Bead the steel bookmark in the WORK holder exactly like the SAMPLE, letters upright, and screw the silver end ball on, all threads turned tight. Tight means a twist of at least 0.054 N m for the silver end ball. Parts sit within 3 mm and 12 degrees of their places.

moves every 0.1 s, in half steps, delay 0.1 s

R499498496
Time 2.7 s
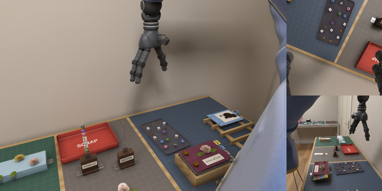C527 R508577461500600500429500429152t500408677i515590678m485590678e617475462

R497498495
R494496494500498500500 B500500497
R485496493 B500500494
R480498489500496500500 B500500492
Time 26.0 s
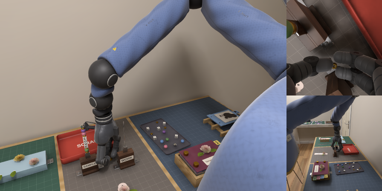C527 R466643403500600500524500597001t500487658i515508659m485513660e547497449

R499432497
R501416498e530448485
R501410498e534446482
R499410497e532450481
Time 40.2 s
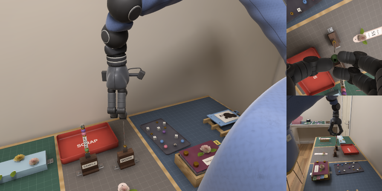C527 R480593404500600499494499400002t500486659i515514661m485508658e576478450

hold
hold
R499510497502500501500
R499520497
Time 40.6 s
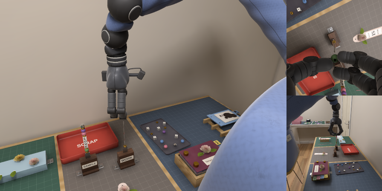C527 R480594404500600499494499400002t500486659i515514661m485508658e576479450

R501520498503500499500
R501516498
R499512496
R499508496
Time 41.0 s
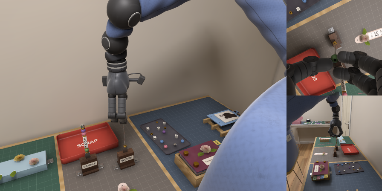C527 R480598404500600500494500400002t500486659i515514661m485508658e574481451

R499506496
R499506497
R499508497
R499508497
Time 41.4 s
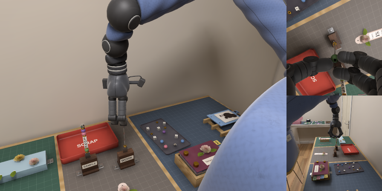C527 R480600404500600500494500400002t500486659i515514661m485508658e573482452

R499514496
R499524496e494514506
R499540497e488522511
R499550497i500494497e484532516
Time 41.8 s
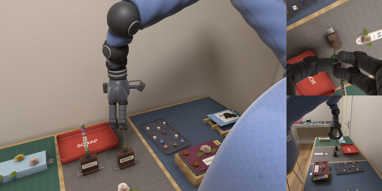C527 R480606404500600500494500400002t500486659i515514661m485508658e571485453

R501556498e483538518
R501558498e483538518
R499556497e482538517
R499554497e482536515
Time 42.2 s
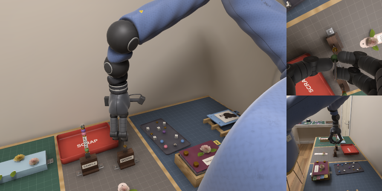C527 R480619404500600500494500400002t500486659i515514661m485508658e567492456

R499536496
R501516496t500502499i500496498
Rt500501500i500498499
Rt500499500i500501500m500501500
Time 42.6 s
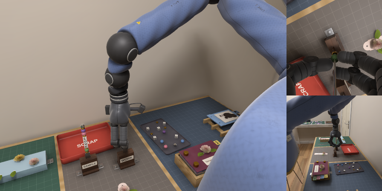C527 R480624404500600500494500400003t500486659i515514661m485508658e565495457

Rt500498500i500502500m500503500
Rt500496500i500504500m500504500
Rt500495500i500505500m500508501
Ri500503500m500507501
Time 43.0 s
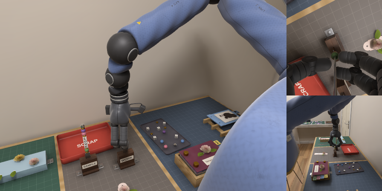C527 R480624404500600500494500400010t500482659i515518661m485513659e565495457

R499498497
Rm500503501
hold
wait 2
R499482497t500502499i500498499m500499500
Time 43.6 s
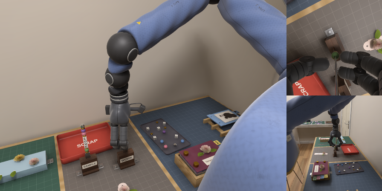C527 R480624404500600500494500400016t500480659i515519661m485518660e565495457

R499464497
R499436497t500501500
R501412496i500499500e532450481
R499400496e536442476
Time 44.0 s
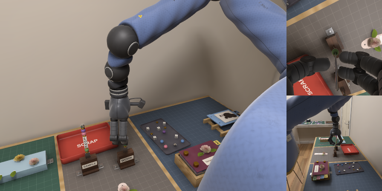C527 R480614404500600500494500400013t500481659i515517660m485517660e570488454

R499404497e535450478
R501418504e533460484
R508436515e535470491
R519462532500502500500e541486503
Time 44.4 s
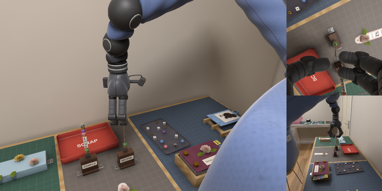C527 R481595405500600500494500400013t500481659i515517660m485517660e577478450

R530484550500508500500e550500515
R539508566500516500500e556518527
R544528576501524498500e557532536
R547546579501530498500e556540540
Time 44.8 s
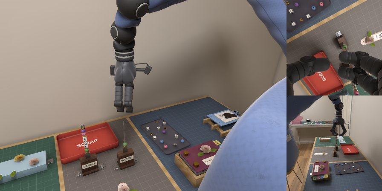C527 R488594417500600500486500401013t500481659i515517660m485517660e589481455

R546552577500534500500e554544539
R546556575500534500500e553548537
R546558575503532499500
R545560574503532499500
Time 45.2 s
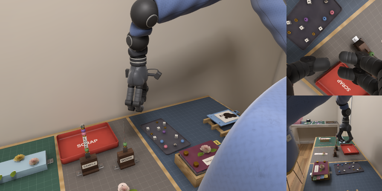C527 R498606435500600499462499408013t500481659i515517660m485517660e601491463

R542558575502532501500
R545560574502534501500e550550527
R545558574502534501500e547544522
R543560574501532498500
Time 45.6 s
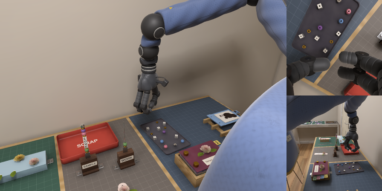C527 R508619452500600499440499420013t500481659i515517660m485517660e612501469

R541560571501530498500
R535564560502526501500
R529566546502520501500
R518558527502512501500e510540514
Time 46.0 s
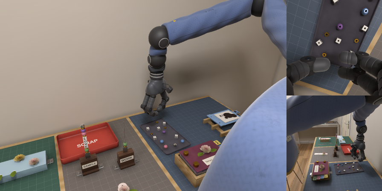C527 R516634467500600499424499435013t500481659i515517660m485517660e619512474

R509548511e497530509
R501532503
R499520497
R499508497
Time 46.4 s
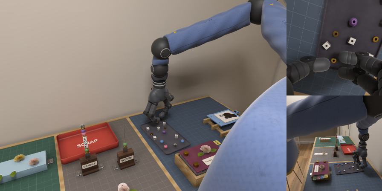C527 R518643470500600499422499437013t500481659i515517660m485517660e619517475

hold
hold
hold
R501502498
R500510500503500499500
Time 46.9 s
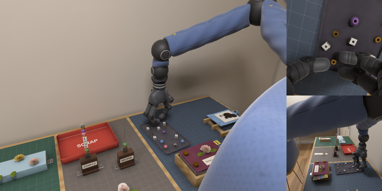C527 R518645470500600499422499437013t500481659i515517660m485517660e619517475

R498514499
R499514497
R499512497
R501508498
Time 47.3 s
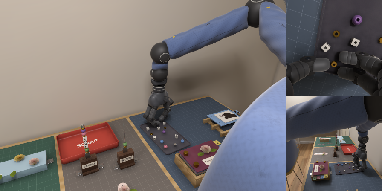C527 R518648470500600500422500437013t500481659i515517660m485517660e618519476

R499504497
hold
R499498497
Rt500504500i500496500m500496500
Rt500505500i500495500m500495500
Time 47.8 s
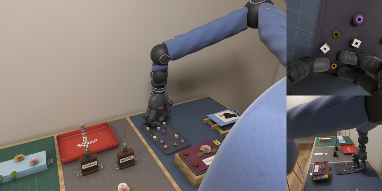C527 R518649470500600500422500437013t500481659i515517660m485517660e617520476

Rt500505500i500495500m500495500
Rt500504500i500495500m500495500
Rt500504500i500495500m500495500
Rt500500499i500498500m500499499
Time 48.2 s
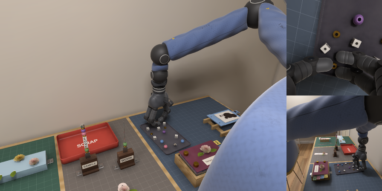C527 R518649470500600500422500437002t500486659i515511660m485512661e618520476

Rt500501498i500500499m500498498
Rt500503497i500500499m500497497
R499496497
R499490497t500504498i500499499m500496498
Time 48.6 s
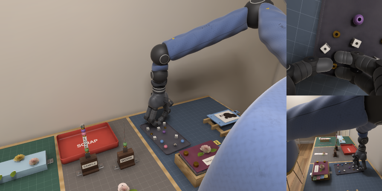C527 R518649470500600500422500437002t500486659i515509659m485513660e617520476

R499484496
R501480496m500495498
R501480498i500499500
R499480497e503490497
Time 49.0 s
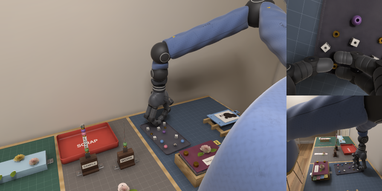C527 R518646470500600501422500437001t500487658i515508659m485513661e618518476

R499480497e501488496
R499486497
hold
R499498497
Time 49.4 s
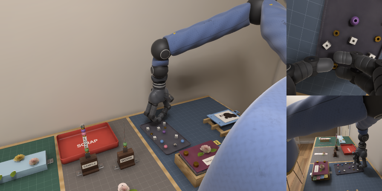C527 R518643470500600500422500437001t500487658i515508659m485513661e619516475

hold
R499494497
R499482496
R496468492
R491450482500498500500
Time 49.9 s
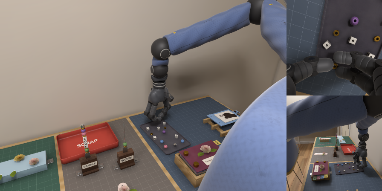C527 R518641470500600500422500437001t500487658i515508659m485513661e619514474

R483438469
R474434451500496500500e482462485
R465438435500494500500e470458483
R459440427500494500500
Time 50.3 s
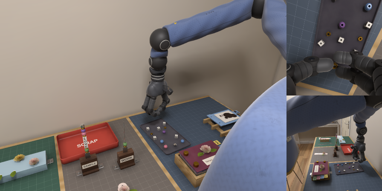C527 R514629462500600501424500435001t500487658i515508659m485513661e615506471

R459440423498494499500
R459438423498494499500t500503499m500494497
R457438420498494499500e451440469
R457438420498494499500e450422456
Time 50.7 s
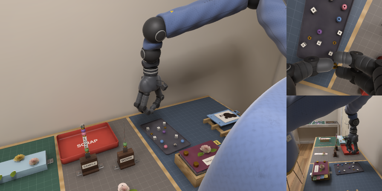C527 R505616446500600500427500432001t500487659i515508659m485513661e605495466

R457438420e455436459
R457442420498496499500
R457444420498494499500
R456448418500492500500
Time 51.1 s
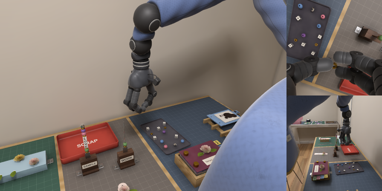C527 R496603429500600500430500429001t500487659i515508659m485513661e595483458

R454454417500494500500e451470471
R457466420497496501500e452478473
R462476426
R468486439498498499500
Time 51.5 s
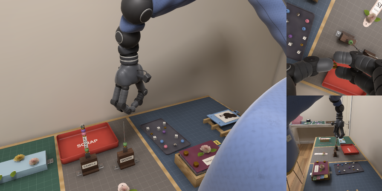C527 R487595411500600500432500426001t500487659i515508659m485513661e583477451

R474494453
R482498466
R490498480
R497498490
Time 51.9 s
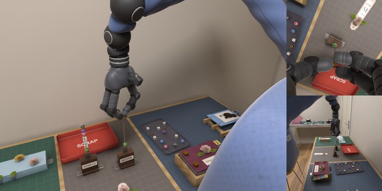C527 R482594402501600500433500426001t500487659i515508659m485513661e577477449

hold
R499498496
hold
hold
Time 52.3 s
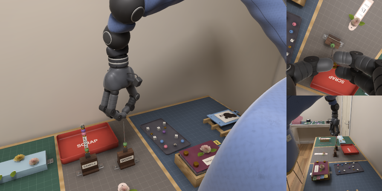C527 R482594402500600499433500426001t500487659i515508659m485513661e576477449

hold
R503504499502500501500
R507508498
R510510497
R510512497
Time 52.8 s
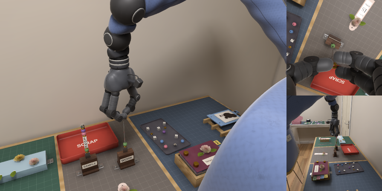C527 R483595402500600500433500426001t500487659i515508659m485513661e577478450

R505514497
R501512496e499506504
R499510496e499502502
R499508496e499506504
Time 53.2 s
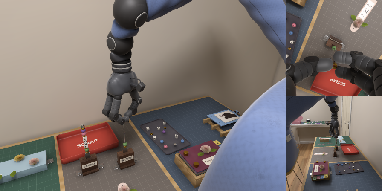C527 R484598402500600500433500426001t500487659i515508659m485513661e577479450

R499508497
R499508497
R499506497
R499508497
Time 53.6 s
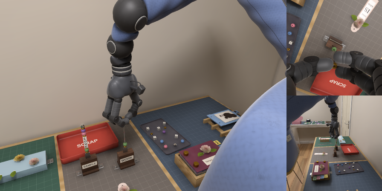C527 R484600402500600500433500426001t500487659i515508659m485513661e576480451

R499516497
R499524497
R499536496
R499548496
